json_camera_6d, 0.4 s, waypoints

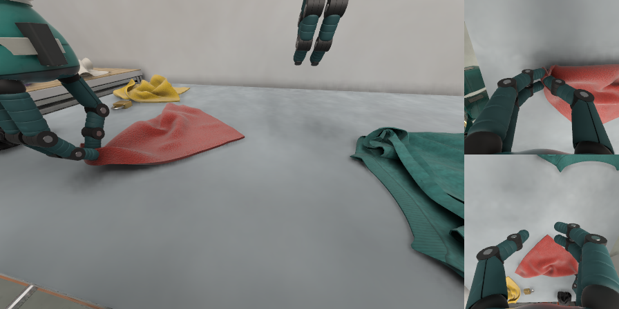R 113 -160 240, -1 82 58, -18 57 -80, 40, tips 0 -29 145, 12 28 146, -12 28 146. L -204 -8 213, -1 81 58, 18 -57 80, 0, tips 0 12 144, 12 -2 146, -12 -2 145. Base. Head 14 35. Camera 317, 0 -81 -58
{"right": {"position": [0.113, -0.160, 0.240], "rotation": [0.984, 0.108, -0.139, -0.176, 0.568, -0.804], "gripper": 0.040, "thumb": [0.000, -0.029, 0.145], "index": [0.012, 0.028, 0.146], "middle": [-0.012, 0.028, 0.146]}, "left": {"position": [-0.204, -0.008, 0.213], "rotation": [-0.984, -0.110, 0.143, 0.180, -0.573, 0.799], "gripper": 0.000, "thumb": [0.000, 0.012, 0.144], "index": [0.012, -0.002, 0.146], "middle": [-0.012, -0.002, 0.145]}, "base": [0.000, 0.000, 0.000], "head": [0.249, 0.619]}

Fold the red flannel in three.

{"right": {"position": [0.089, -0.144, 0.250], "rotation": [1.000, 0.010, -0.002, -0.007, 0.576, -0.817], "gripper": 0.029, "thumb": [0.000, -0.020, 0.143], "index": [0.012, 0.021, 0.145], "middle": [-0.012, 0.022, 0.145]}, "left": {"position": [-0.204, -0.008, 0.213], "rotation": [-0.984, -0.110, 0.143, 0.181, -0.573, 0.799], "gripper": 0.000, "thumb": [0.000, -0.012, 0.131], "index": [0.012, 0.017, 0.134], "middle": [-0.012, 0.016, 0.135]}, "base": [0.000, 0.000, 0.000], "head": [0.251, 0.621]}
